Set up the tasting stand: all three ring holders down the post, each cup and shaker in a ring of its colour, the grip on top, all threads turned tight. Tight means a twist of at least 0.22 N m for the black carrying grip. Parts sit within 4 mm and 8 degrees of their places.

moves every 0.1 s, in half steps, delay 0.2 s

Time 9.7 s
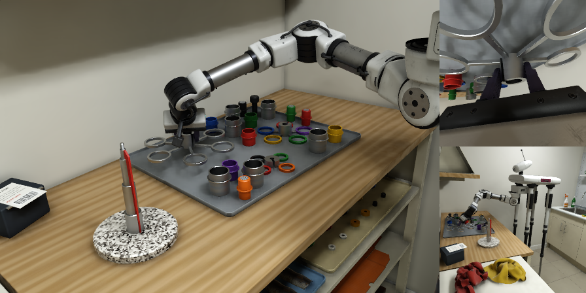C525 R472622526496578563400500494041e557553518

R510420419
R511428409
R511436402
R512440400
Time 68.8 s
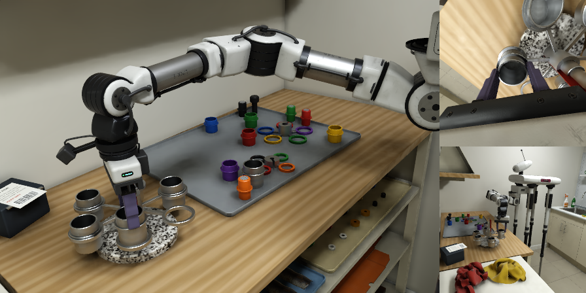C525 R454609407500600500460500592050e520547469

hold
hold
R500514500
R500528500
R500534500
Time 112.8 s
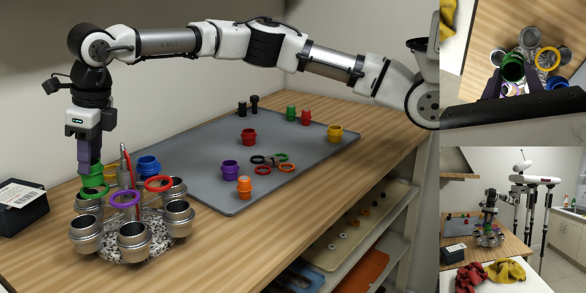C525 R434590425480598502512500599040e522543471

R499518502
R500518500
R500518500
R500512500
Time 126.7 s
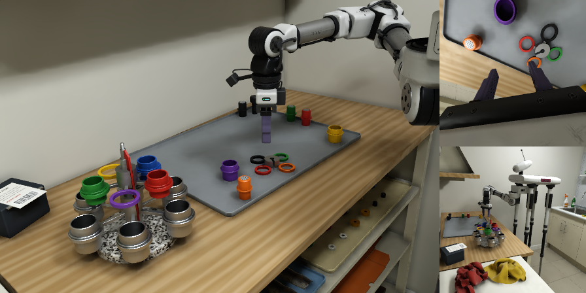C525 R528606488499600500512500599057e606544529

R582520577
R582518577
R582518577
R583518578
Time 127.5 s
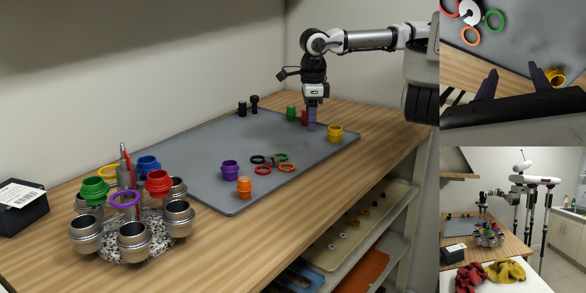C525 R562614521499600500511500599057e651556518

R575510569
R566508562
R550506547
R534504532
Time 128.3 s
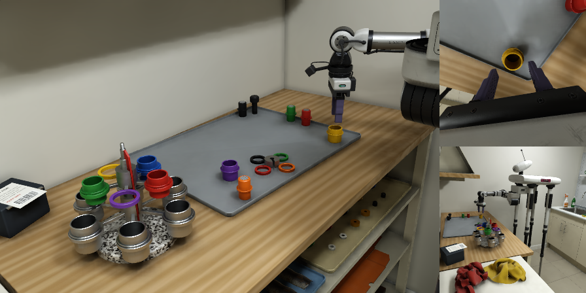C525 R584617542499600500511500599057e667560505

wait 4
R499514502498500499500
R499530502
R497540500
R498538499
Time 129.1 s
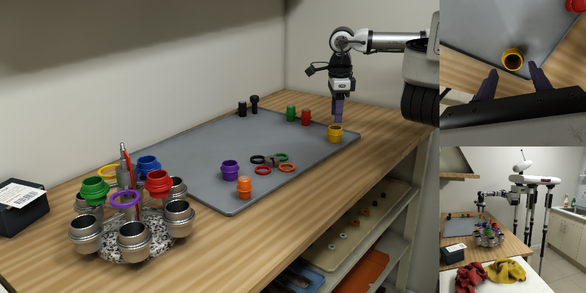C525 R584618542500600500512500599057e667560506

R500532500
R500524500500500500472
R499514502
R502508501
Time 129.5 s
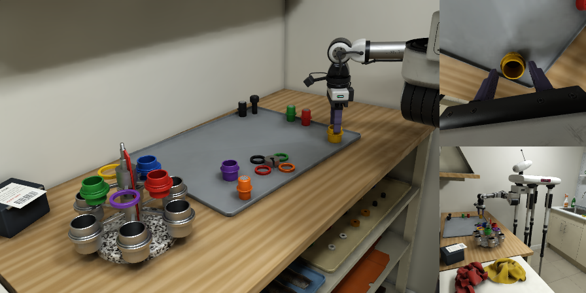C525 R584625542500600500511500599057e667564507

hold
hold
hold
hold
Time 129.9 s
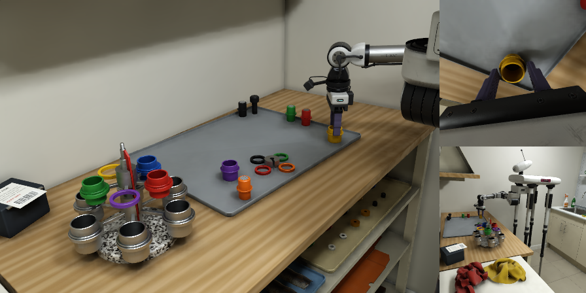C525 R584628542500600500511500599046e667565507

hold
hold
R495476496
R488452493e493484505
R465442477
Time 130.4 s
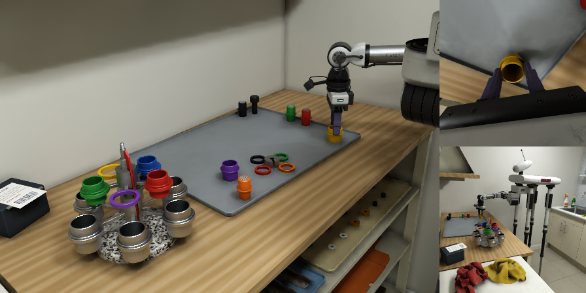C525 R584628542500600500511500599040e667565507

R440450460
R420460447
R411470442
R409474438
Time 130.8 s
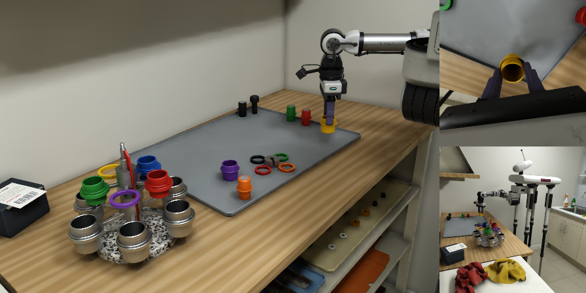C525 R575617537500600500512500599040e663560510

R409474438
R409474438
R407476440
R407476440
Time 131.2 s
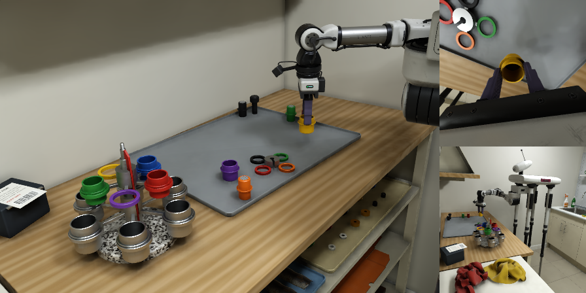C525 R556611524501600500512500599040e648555519

R407474440e401482532
R409474438
R409474438
R409474438
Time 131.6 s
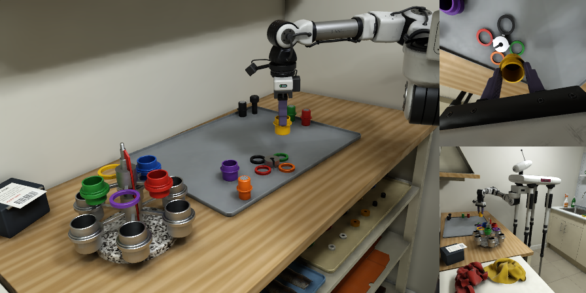C525 R537606511501600500512500599040e628549527

R406474439
R407476440
R409476438
R409474438
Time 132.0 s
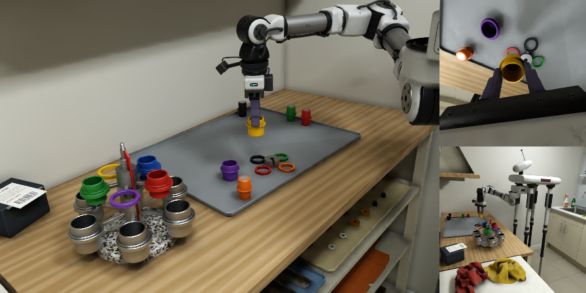C525 R517600498501600500512500599040e605544529

R409474438
R409474438
R409474438e399494464
R409476438
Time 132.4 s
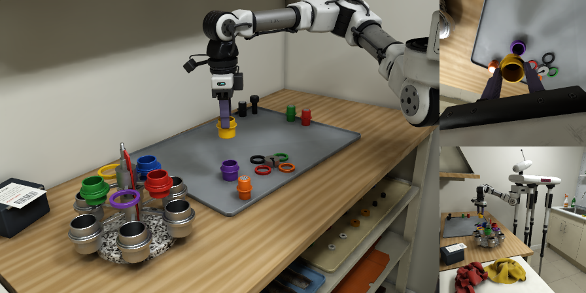C525 R498595485501600500512500599040e582540525

R409476438499498502500
R410474439
R410474439
R407476440
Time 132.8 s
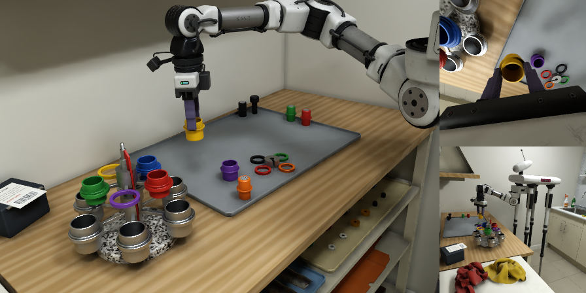C525 R479590472501600499511501599040e561538516

R407476440
R410476439500500500500
R412480441
R420488447
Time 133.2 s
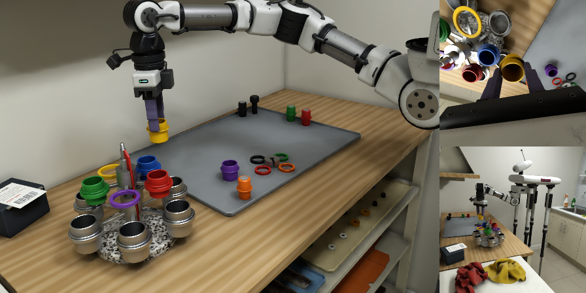C525 R462585461501600500511500599040e543537501

R431498456
R446510465
R457518474
R468524482499500502500
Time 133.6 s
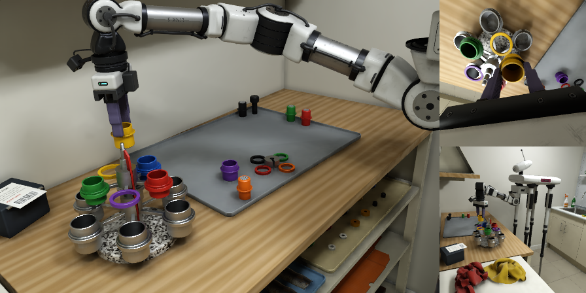C525 R444582448501600500511500599040e528539482

R479526488
R488526493
R492522497
R496518499
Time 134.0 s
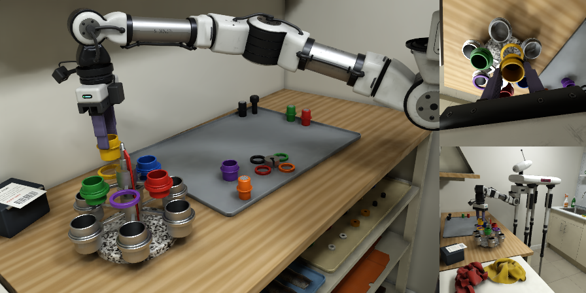C525 R438587445500600499511501599040e523543473

R498514499
R500508500
hold
hold
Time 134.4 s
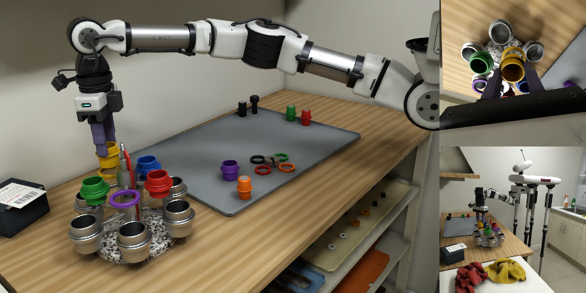C525 R438591444500600499511501599040e522544473

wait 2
R500508500
R499514502
R499518502
R499516502
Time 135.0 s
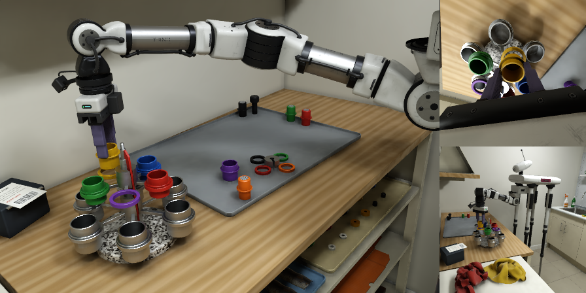C525 R438592444500600499511501599040e522545473

R500518500
R500518500
R499512502
hold
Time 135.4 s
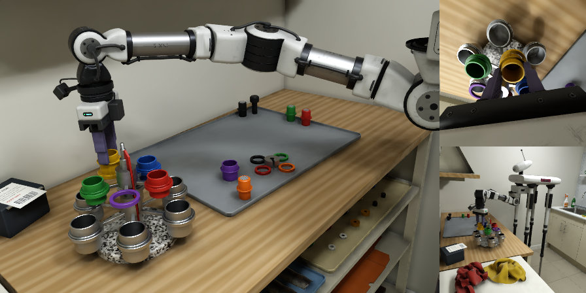C525 R437596444500600499511501599040e522547474

R502500501
hold
R500500500
R500502500
